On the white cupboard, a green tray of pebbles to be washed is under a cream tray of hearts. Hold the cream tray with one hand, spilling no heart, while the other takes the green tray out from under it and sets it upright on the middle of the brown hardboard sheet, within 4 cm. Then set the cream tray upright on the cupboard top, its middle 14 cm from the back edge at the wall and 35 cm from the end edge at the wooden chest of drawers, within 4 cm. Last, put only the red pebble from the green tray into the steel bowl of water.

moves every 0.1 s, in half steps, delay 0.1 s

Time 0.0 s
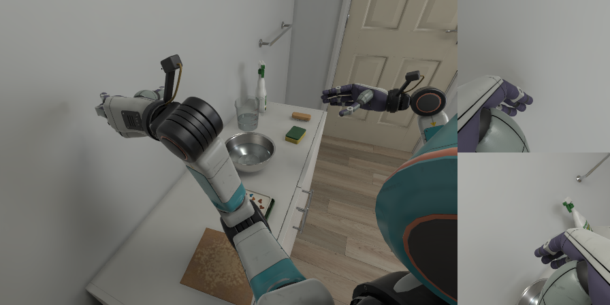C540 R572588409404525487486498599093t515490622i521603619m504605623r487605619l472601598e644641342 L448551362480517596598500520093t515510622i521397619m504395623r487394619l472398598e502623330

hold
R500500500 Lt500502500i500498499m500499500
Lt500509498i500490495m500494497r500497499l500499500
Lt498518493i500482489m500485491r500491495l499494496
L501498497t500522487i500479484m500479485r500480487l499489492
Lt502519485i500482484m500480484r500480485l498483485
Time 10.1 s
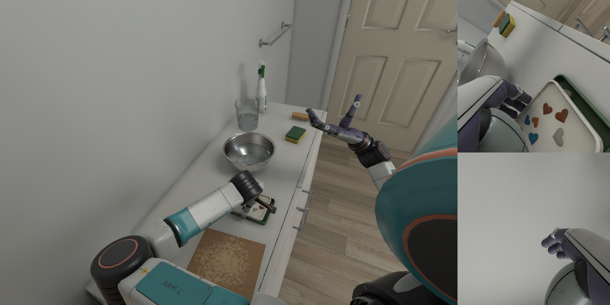C540 R571588408482406531402515489093t515472614i521619608m504622612r487622609l471616587e624659322 L509664380480598509456499410093t516512621i521395618m504396623r488400619l472403600e448606298

L500498500t499483502i500510503r500504501
R499500498496502500500 L500492500m500509501
R499500498490502498500 L497482499i500511503r500502500
R498500495483502497500 L491474500
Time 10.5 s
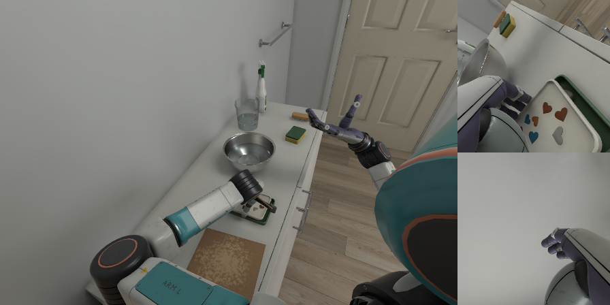C540 R571588408482407533402515489093t515472614i521619608m504622612r487622609l471616587e625659322 L509663380480598508456499410093t516510622i521395618m504395623r487402620l472403600e448605298

R495500494476504496500 L482470499
R492502493471504494500 L467468500
R492502493468504493500 L452466500
R492504493465504492500 L436474498
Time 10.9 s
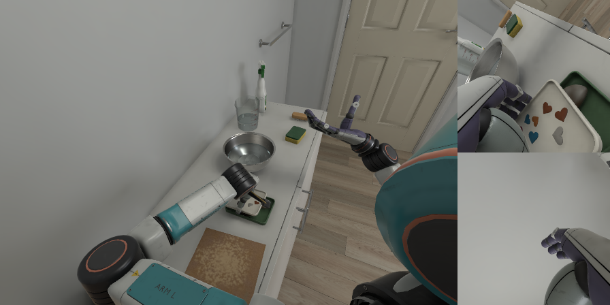C540 R570589408480416550402517489093t515472614i521619608m504622612r487622609l471616587e633659319 L503657380480598509456499410093t516510622i521395618m504396623r487402619l472403600e446602295

R491504491465504490500 L425484499
R488502488466504489500 L420490499t498485502
R486502489469504490500 L419494500e481476463
R487506491468502488500e614348573 L417496500
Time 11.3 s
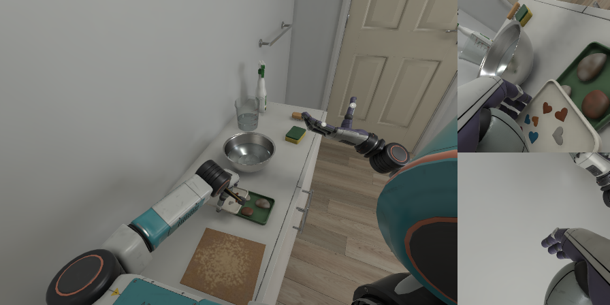C540 R566590406476433571403521487093t515472614i521619608m504622612r487622609l471616587e656646323 L487653380480598509456499410093t515511622i521395618m504396623r487402619l472403600e441597287

R490510492467504486500 L417496500
R490512493467504484500 L419496500
R489514494466504483500 L420496499
R486514493466502483500 L432496500
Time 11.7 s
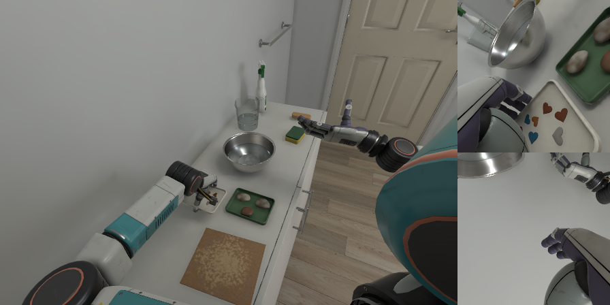C540 R564593405473455585405527484093t515472614i521619608m504622612r487622609l471616587e675616338 L468653380481598509456499410093t515511622i521395618m504396623r487402619l472403600e438594280

R484516490466500483500 L445496499
R479516488466498483500 L462498498
R477518488468498482500 L475498498
R475518487468496482500 L488498499
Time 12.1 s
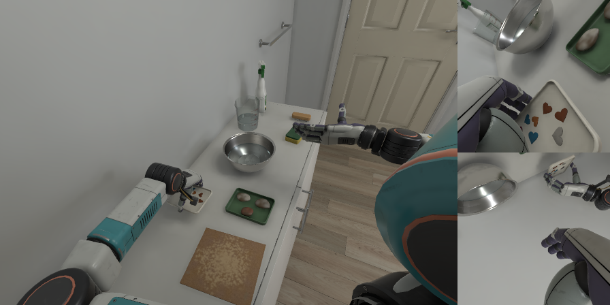C540 R560598404470481593409534477093t515472614i521619608m504622612r487622609l471616587e675601345 L458652380480598508456499410093t515511622i521395618m504396623r487402619l472403600e437593277

R475520487468496482500 L497498499501500502500
R475522487468496482500
R472524486468494482500
R469526485468494482500
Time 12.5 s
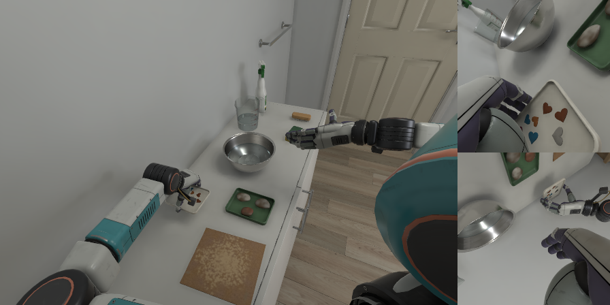C540 R554604401466508594415540466093t515472614i521619608m504622612r487622609l471616587e671594352 L457652380480598509456499410093t515511622i521395618m504396623r487402619l472403600e437593276

R467530484468492482500
R464532483467490484500
R464532483467490484500
R463536482468490484500 Lt499486502i499512503r501500500
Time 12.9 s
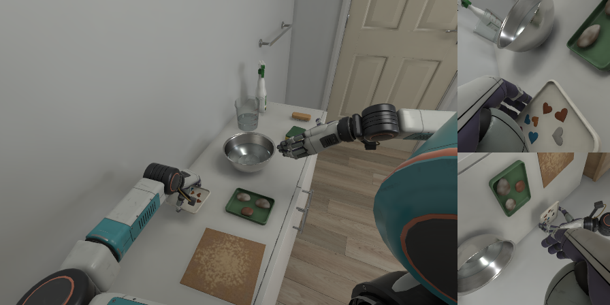C540 R547611398463535586423541451093t515472614i521619608m504622612r487622609l471616587e663590359 L457652380480598509455499410093t515511622i521395618m504396623r487402619l472403600e437593277

R459540481469488485500e448490530 L500500500
R454542481469488485500 L500500500
R454544481470488487500 L499500498
R452550480468486488500
